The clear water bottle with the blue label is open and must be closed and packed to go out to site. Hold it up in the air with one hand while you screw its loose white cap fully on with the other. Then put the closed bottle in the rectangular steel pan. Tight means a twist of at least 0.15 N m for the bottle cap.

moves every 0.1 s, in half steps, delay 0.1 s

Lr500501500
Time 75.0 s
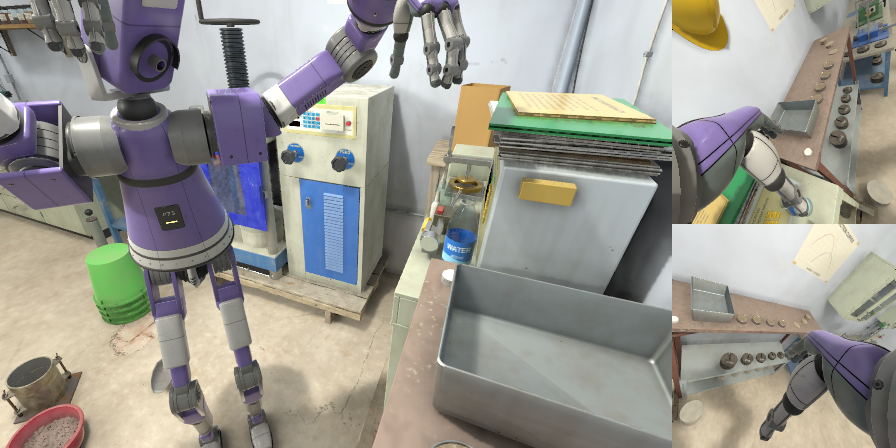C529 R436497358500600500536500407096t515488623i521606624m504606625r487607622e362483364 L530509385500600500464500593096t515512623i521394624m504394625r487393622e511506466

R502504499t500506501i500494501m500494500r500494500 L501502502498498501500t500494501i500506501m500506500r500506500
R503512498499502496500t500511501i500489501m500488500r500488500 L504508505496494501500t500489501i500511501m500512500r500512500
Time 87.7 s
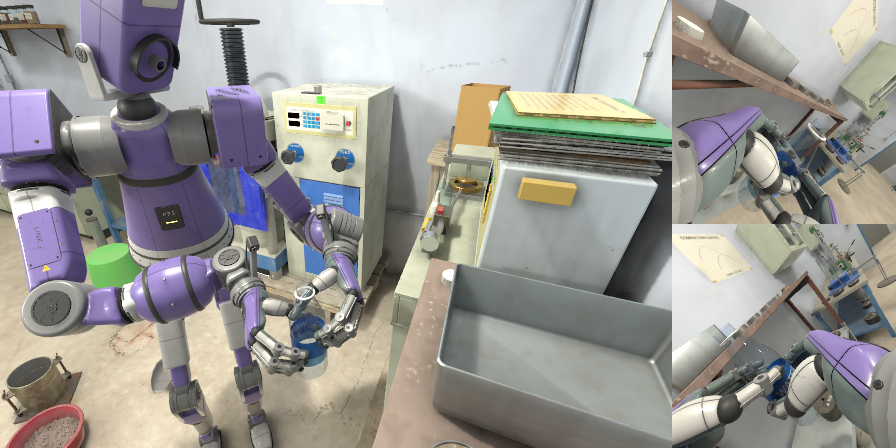C529 R489604346593523472472500404049t516512624i521576625m504577625r487577621e381601363 L491595346435534433428500570048t514488624i521426626m504425625r487425621e481614459

Ri500480495r500496500
Rt501528494 Lt502471495i500515497
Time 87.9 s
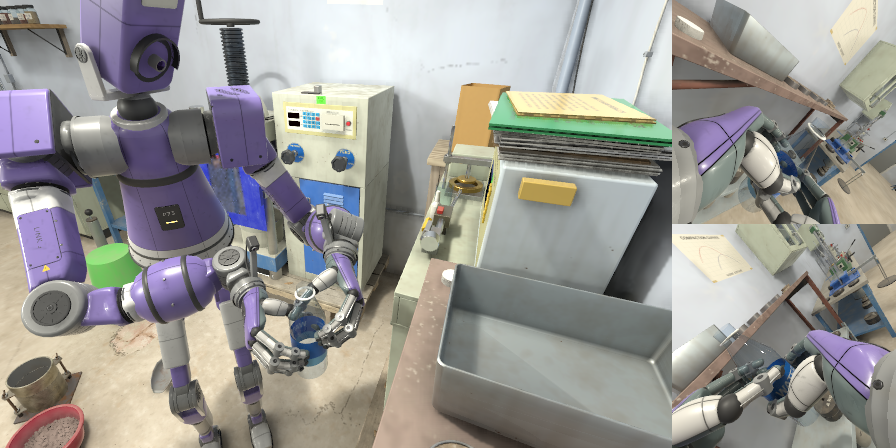C529 R489604346593522472472500404048t516513624i521576625m504576625r487577621e381601363 L491595346435534433428500570048t515488624i521425626m504425625r487425621e481614459

Lt500486499i500507499m500504499r500502500
Ri499480496r501495499 Lt499500500i499500500m500499500r500499500
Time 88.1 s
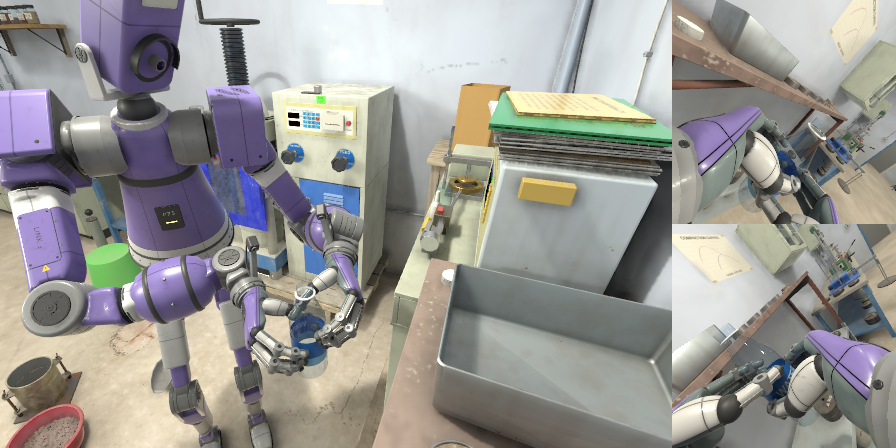C529 R489604346593523472472500404048t516512624i521575625m504576625r487576622e381601363 L491595346435534433428500570048t515488624i521425626m504425625r487425621e481614459

Lt500501500i500499500
Lt500501500i500498500m500498500r500498500
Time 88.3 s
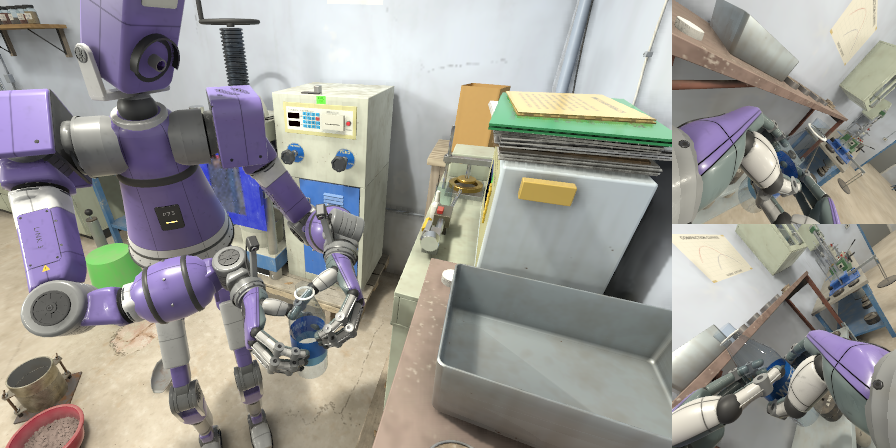C529 R489604346593523472472500404048t516512624i521575625m504576625r487576622e381601363 L491595346435534433428500570051t515490624i521425626m504424625r487424621e481614459

Lt500501500i500498500m500498500r500498500
Lt500502500i500497500m500497500r500497500
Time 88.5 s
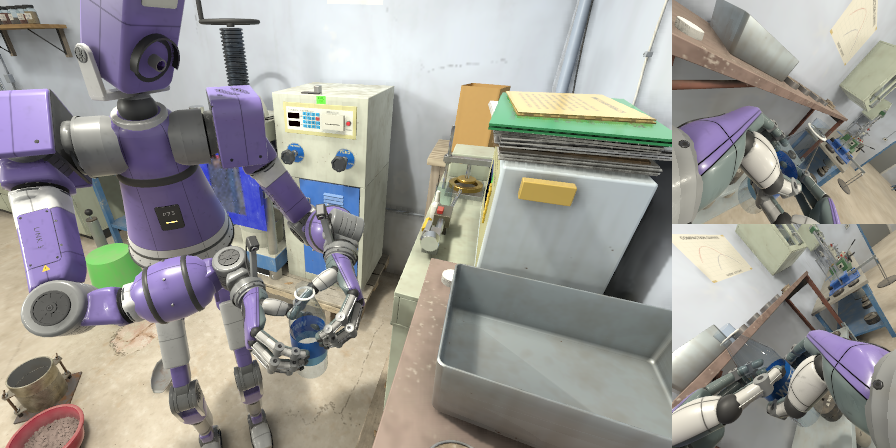C529 R489604346593522472472500404048t516512624i520575626m504575625r488576621e381601363 L491595346435534432428500570053t515491624i521423626m504423625r487423621e481614459

Lt500506500i500490500m500491500r500490500
Lt500510499i500486499m500487500r500486500
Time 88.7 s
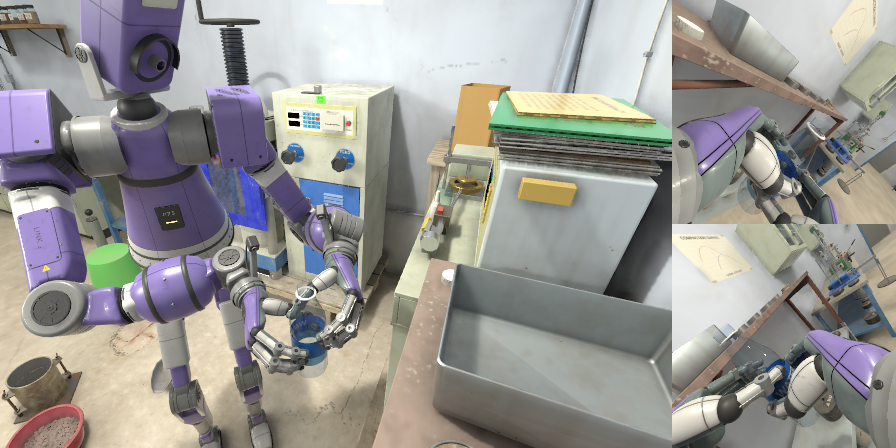C529 R489604346593522472472500404048t516512624i520575626m504575625r488575621e381601363 L491595346435534432428500570056t515492624i521421626m504421625r487421621e481614459

Rt500530494m501493498r500497500 Lt500506500m500489500
Lt500502500
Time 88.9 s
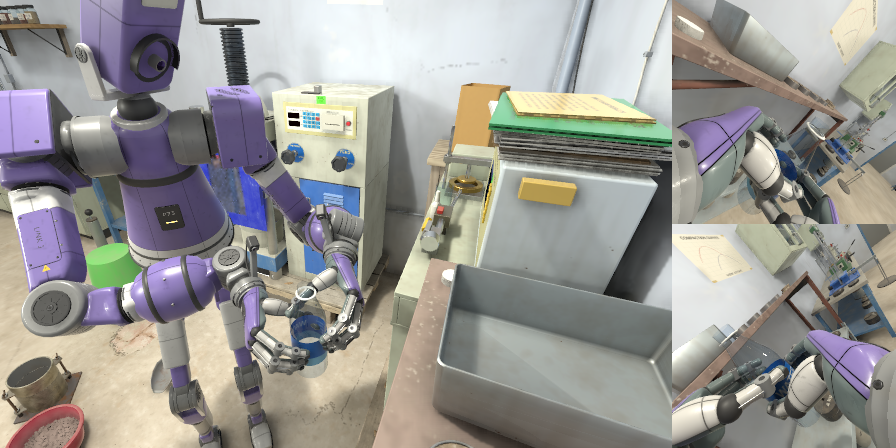C529 R489604346593523472471500404048t516512624i520575626m504575625r488575621e381601363 L491595346435534432428500569072t515499624i521412625m504412625r487412622e481614458

Li500498500
Lm500499500r500499500
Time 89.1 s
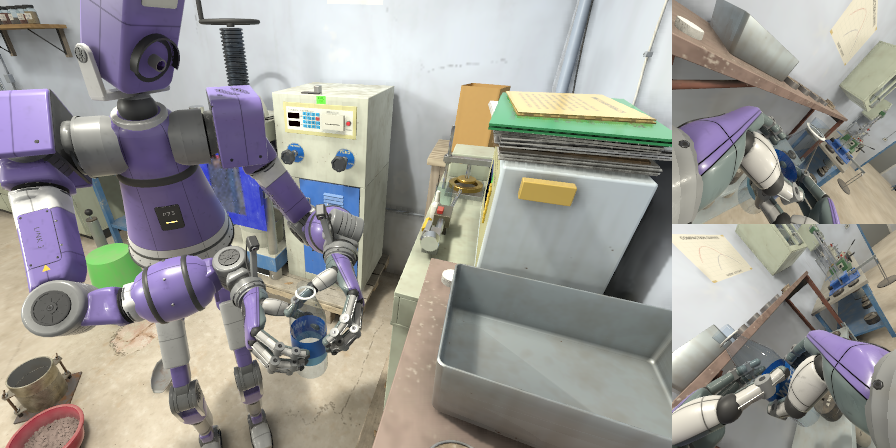C529 R489604346593523472471500404048t515512624i520575626m504575625r487576622e381601363 L491595346435534432428500569076t515500624i521408625m504409625r487409621e481614459

L504498505t500501500i500498500m500497500r500497500
L510494510502498499500
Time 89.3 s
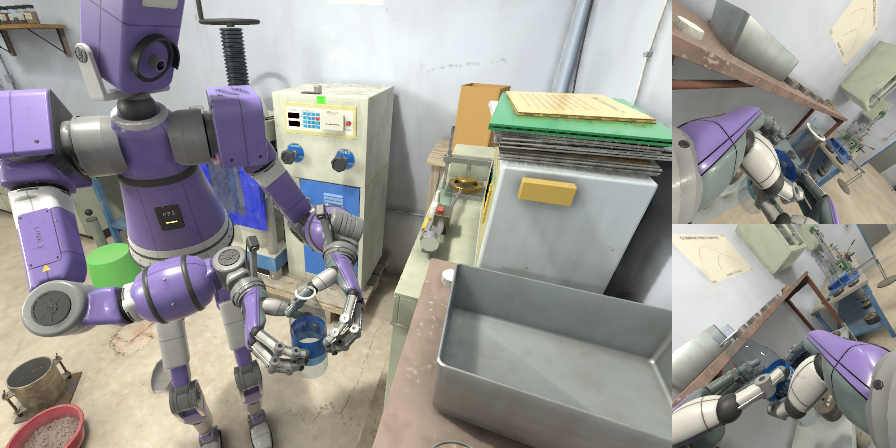C529 R489604346593523472471500404048t515512624i520575626m504575625r487576622e381601363 L491595346435534432428500569076t515499624i521408625m504408625r487408621e481614459

L519488519503498498500
L528482529506498498500
